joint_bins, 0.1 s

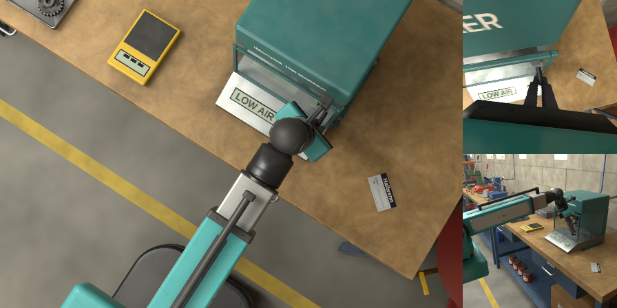R joints 1 98 69 -8 -75 19, 737 -44 153, 39 -14 -91, -32 -95 0, 10. Torso joints 672. Camera 422 -31 1441, 12 9 -99, 54 -84 -1

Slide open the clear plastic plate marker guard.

126 128 124 123 126 141 14 128
